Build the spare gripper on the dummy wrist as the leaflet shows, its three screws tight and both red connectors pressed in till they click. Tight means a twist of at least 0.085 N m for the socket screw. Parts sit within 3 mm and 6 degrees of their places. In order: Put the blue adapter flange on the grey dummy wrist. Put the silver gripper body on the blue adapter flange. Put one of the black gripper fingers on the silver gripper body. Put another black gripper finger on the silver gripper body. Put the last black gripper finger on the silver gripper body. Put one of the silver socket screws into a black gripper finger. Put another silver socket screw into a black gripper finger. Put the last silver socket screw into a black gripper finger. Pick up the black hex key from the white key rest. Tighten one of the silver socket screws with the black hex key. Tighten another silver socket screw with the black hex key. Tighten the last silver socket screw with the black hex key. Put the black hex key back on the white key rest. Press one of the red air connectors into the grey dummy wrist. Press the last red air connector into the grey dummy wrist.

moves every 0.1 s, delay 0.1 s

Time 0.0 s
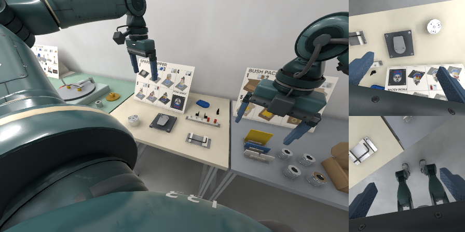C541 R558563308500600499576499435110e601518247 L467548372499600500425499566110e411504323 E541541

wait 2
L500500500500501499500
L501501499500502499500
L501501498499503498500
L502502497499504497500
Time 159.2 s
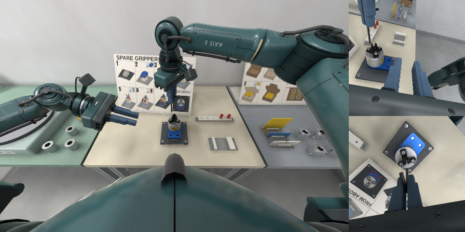C548 R495576339501600500449500414004e566525314 L467572314592539500500500400020e367551259 E500548

R499500498499446500500
R498500497500446501500
R498500497500446501500
R499500498500446500500
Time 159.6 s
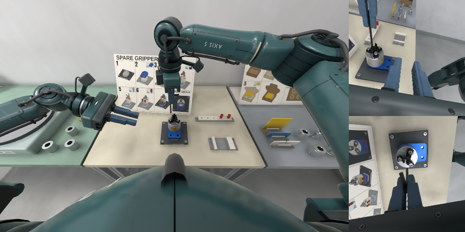C548 R495576337501600499524499403004e566527315 L467572314592539500500500400020e367551259 E500548

R499500498500447500500
R499500498499446500500
R499500498499446500500
R499500497500446501500
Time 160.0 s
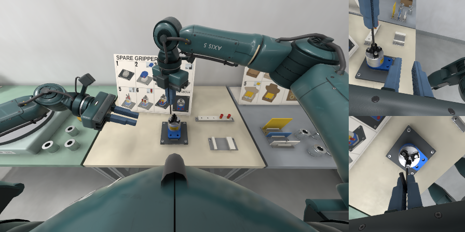C548 R494576337501600499585498448004e565529315 L467572314592539500500500400020e367551259 E500548

R499500497500446501500
R499500498500447500500
R498502498500453500500
R498504498500461500500
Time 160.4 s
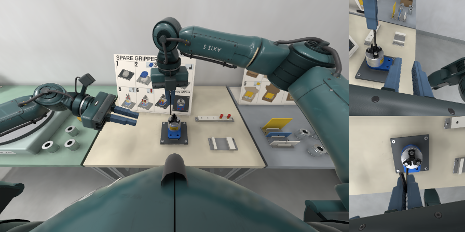C548 R494576336501600499598499522004e565530315 L467572314592539500500500400020e367551259 E500548

R499506499500475500500
R500505500500487500500
R500503500
R500501500
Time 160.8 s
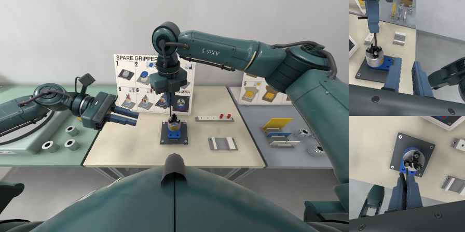C548 R493578335501600499586500551004e565532315 L467572314592539500500500400020e367551259 E500548

hold
hold
R500503500
R500506501
R500510501
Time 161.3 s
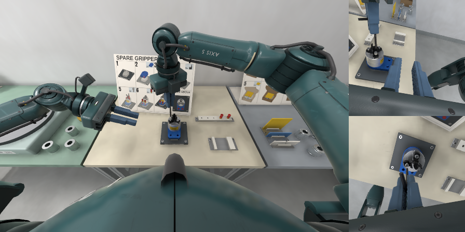C548 R493579335501600499586500551004e565532315 L467572314592539500500500400020e367551259 E500548

R500511501
R500510500500502500500
R500507500500504500500
R500505500500505500500
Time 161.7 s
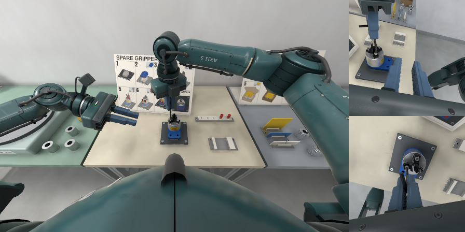C548 R493583335501600499587500550004e565534315 L467572314592539500500500400020e367551259 E500548

R500503501500504500500
hold
hold
hold
R501500500501523500500
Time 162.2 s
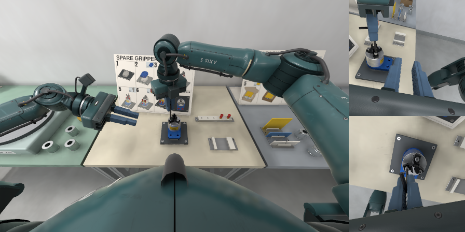C548 R493584336501600499589500546004e565535316 L467572314592539500500500400020e367551259 E500548

R502501500501547500500
R502500500500558500500
R502501500499559499500e500496500
R501501500500558499500
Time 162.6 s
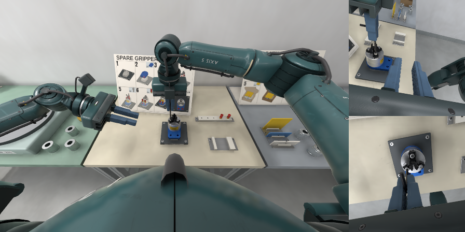C548 R494584336500600499600500494004e566535315 L467572314592539500500500400020e367551259 E500548

R501500499500558500500
R501500499500558500500
R501500499500559500500
R501500499500559500500
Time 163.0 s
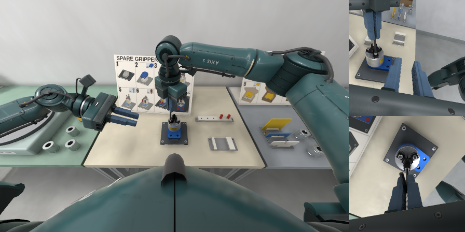C548 R494585335500600499563499422004e566534315 L467573314592539500500500400020e367551259 E500548

R500500499500559500500
R500500499500558500500
R499500499500558500500
R499500499500558500500e501493499
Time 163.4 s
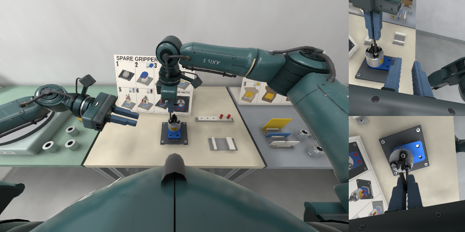C548 R494585335500600499483499402004e567534315 L467573314592539500500500400020e367551259 E500548

R499500499500559500500
R498500499501559500500
R498500499501559500500
R498500500500559500500
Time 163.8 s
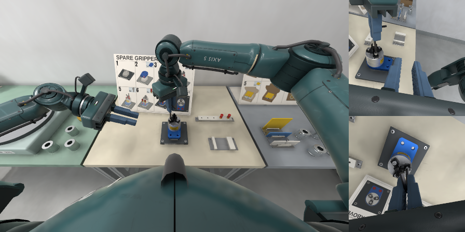C548 R494584334500600500415500447004e567531315 L467572314592539500500500400020e367551259 E500548

R498500501500558500500
R498500501500558500500
R498500501500559500500
R498500501500559500500
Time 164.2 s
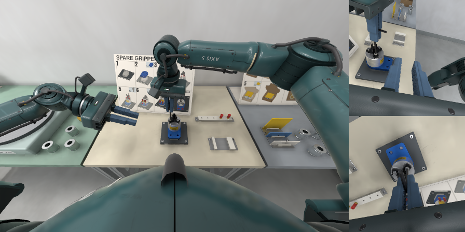C548 R493584334501600500404501528004e566529315 L467572314592539500500500400020e367551259 E500548

R499500501501559500500
R499500501501558500500
R499500502500554500500
R499500501500535500500
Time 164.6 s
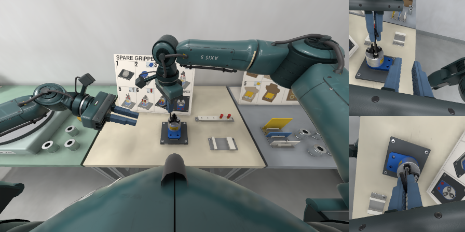C548 R493584334501600500458500591004e565528315 L467572314592539500500500400020e367551259 E500548

R500500501500514501500
R500500500
hold
hold
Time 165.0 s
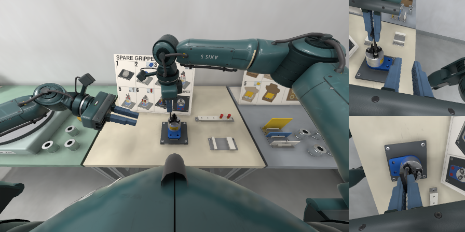C548 R493584335501600499488501599004e565528315 L467572314592539500500500400020e367551259 E500548

R500499500500497500500
R500497500500494500500
R500496500500494500500
R500495499500491500500
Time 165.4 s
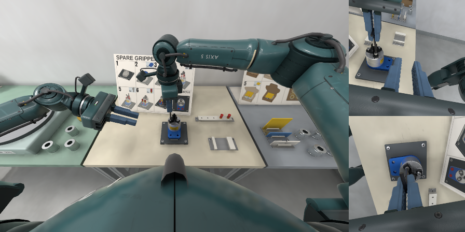C548 R493584335501600499484501599004e565528315 L467572314592539500500500400020e367551259 E500548

R500497499500473500500
R501499499500452500500
R502501499501441500500
R501501499501440500500
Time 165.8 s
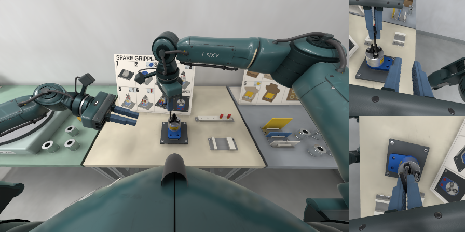C548 R493582334501600500448501586004e565528315 L467572314592539500500500400020e367551259 E500548

R501500499500440500500
R502500499500439500500
R502500500500439500500
R502500500500440500500
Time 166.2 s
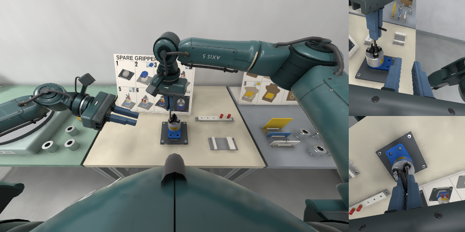C548 R493582334500600500401500515004e566530315 L467572314592539500500500400020e367551259 E500548

R501500501500440500500
R501500501500439500500
R501500501500439500500
R501500501500439500500
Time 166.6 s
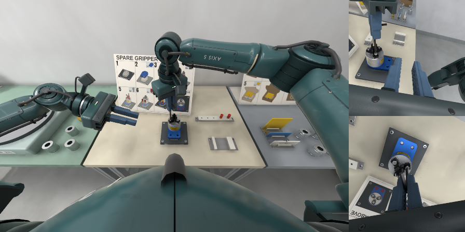C548 R494582334500600500425500434004e567531315 L467572314592539500500500400020e367551259 E500548

R501500502500439500500
R500500502500439500500
R500500502500439501500
R500501501500439501500
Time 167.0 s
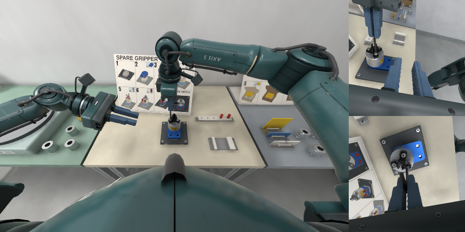C548 R494582335500600499503499400004e567533315 L467572314592539500500500400020e367551259 E500548

R500500501500438500500
R498500501500439500500
R498500501500439500500
R499500501500439500500
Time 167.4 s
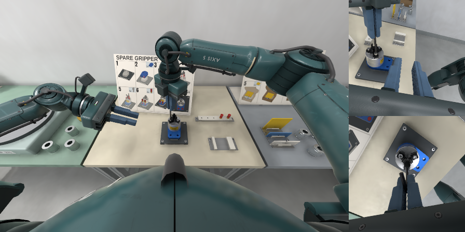C548 R494582335500600499579499439004e566534315 L467572314592539500500500400020e367551259 E500548

R499500500500439500500
R499500500500439500500
R498500500500439500500
R498500500500443500500
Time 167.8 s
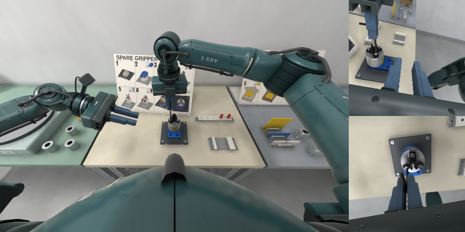C548 R494583336501600499598499522004e565535315 L467572314592539500500500400020e367551259 E500548

R499501499500463500500
R500502499
R500503500
R500503500500502500500
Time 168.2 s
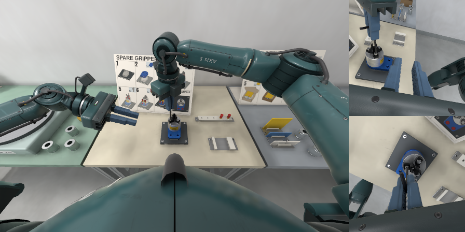C548 R493583335501600499572500570004e565535316 L467572314592539500500500400020e367551259 E500548

R500503500500505500500
R501503500500511500500
R501501500500530500500
R502500501500549500500
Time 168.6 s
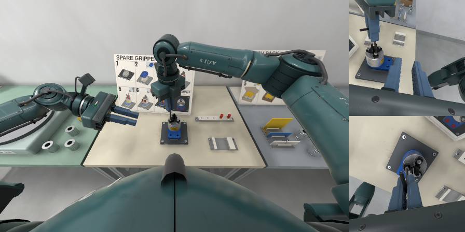C548 R493584335501600499577500564004e565536316 L467572314592539500500500400020e367551259 E500548

R502500500500558499500e503495499
R502501500500561499500
R502501500500561499500
R502500500500561500500
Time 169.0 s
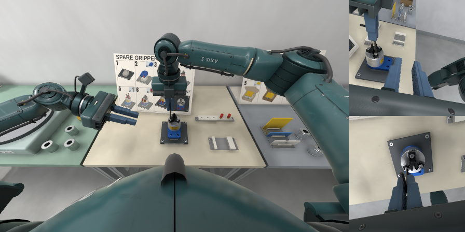C548 R494583336501600499600499492004e566534315 L467571314592539500500500400020e367551259 E500548

R502500499500561500500
R502500499500562500500
R501500499500561500500
R501500499500561499500
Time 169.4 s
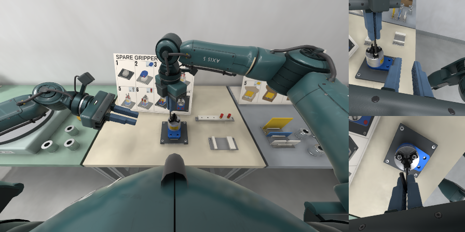C548 R494583335500600499557499418004e567533315 L467571314592539500500500400020e367551259 E500548

R500500498500561499500
R500500498500561499500
R500500498500562500500
R499500499500561500500
